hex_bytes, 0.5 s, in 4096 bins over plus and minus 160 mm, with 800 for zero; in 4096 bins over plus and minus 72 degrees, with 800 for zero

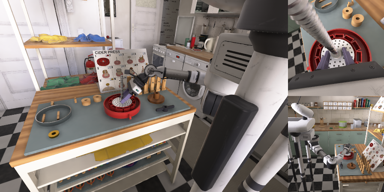R -102 398 660, -66 73 -16, -23 0 97, 40. Base. Camera 477, 3 49 87, 100 -5 0

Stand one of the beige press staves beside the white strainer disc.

A1E8005BA800800800A32800800800
